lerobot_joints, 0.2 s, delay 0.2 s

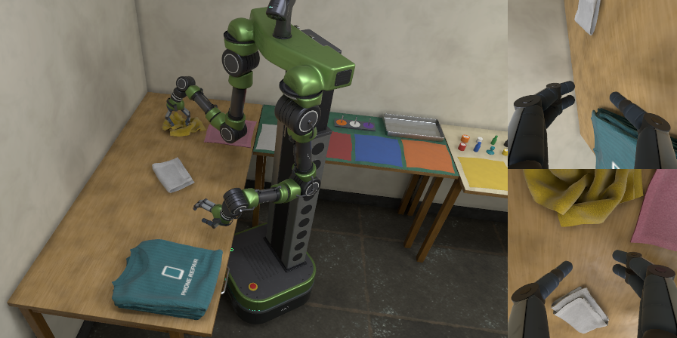R joints 67 0 118 26 -94 137, 264 -565 890, -10 3 -99, -95 30 10, 58, tips 0 -38 145, 12 37 146, -12 37 147. L joints 8 -20 129 21 -99 -63, 405 110 912, 44 -76 -47, -23 41 -88, 50, tips 0 34 146, 12 -34 147, -12 -33 147. Torso joints 629. Base. Camera 776 1169 2113, -37 -66 -65, -89 46 5
{"right_j1.pos": 67.5, "right_j2.pos": -0.4, "right_j3.pos": 118.0, "right_j4.pos": 25.6, "right_j5.pos": -93.6, "right_j6.pos": 137.2, "right_grip.pos": 46, "right_thumb_x.pos": 0.0, "right_thumb_y.pos": -38.1, "right_thumb_z.pos": 145.5, "right_index_x.pos": 11.5, "right_index_y.pos": 37.0, "right_index_z.pos": 146.2, "right_middle_x.pos": -11.5, "right_middle_y.pos": 37.1, "right_middle_z.pos": 146.6, "left_j1.pos": 7.6, "left_j2.pos": -20.0, "left_j3.pos": 128.6, "left_j4.pos": 20.5, "left_j5.pos": -99.1, "left_j6.pos": -62.8, "left_grip.pos": 40, "left_thumb_x.pos": 0.0, "left_thumb_y.pos": 34.3, "left_thumb_z.pos": 145.6, "left_index_x.pos": 11.5, "left_index_y.pos": -33.5, "left_index_z.pos": 146.9, "left_middle_x.pos": -11.5, "left_middle_y.pos": -33.1, "left_middle_z.pos": 146.8, "t1.pos": 629.0, "forward.pos": 0.0, "left.pos": 0.0, "turn_left.pos": 0.0}

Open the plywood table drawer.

{"right_j1.pos": 67.6, "right_j2.pos": -0.4, "right_j3.pos": 118.0, "right_j4.pos": 25.7, "right_j5.pos": -93.6, "right_j6.pos": 137.2, "right_grip.pos": 47, "right_thumb_x.pos": 0.0, "right_thumb_y.pos": -38.0, "right_thumb_z.pos": 145.5, "right_index_x.pos": 11.5, "right_index_y.pos": 37.4, "right_index_z.pos": 146.2, "right_middle_x.pos": -11.5, "right_middle_y.pos": 37.5, "right_middle_z.pos": 146.6, "left_j1.pos": 7.5, "left_j2.pos": -20.1, "left_j3.pos": 128.7, "left_j4.pos": 20.5, "left_j5.pos": -99.0, "left_j6.pos": -62.7, "left_grip.pos": 40, "left_thumb_x.pos": 0.0, "left_thumb_y.pos": 34.0, "left_thumb_z.pos": 145.5, "left_index_x.pos": 11.5, "left_index_y.pos": -33.9, "left_index_z.pos": 146.8, "left_middle_x.pos": -11.5, "left_middle_y.pos": -33.1, "left_middle_z.pos": 146.8, "t1.pos": 629.0, "forward.pos": -13.5, "left.pos": 49.5, "turn_left.pos": 13.2}
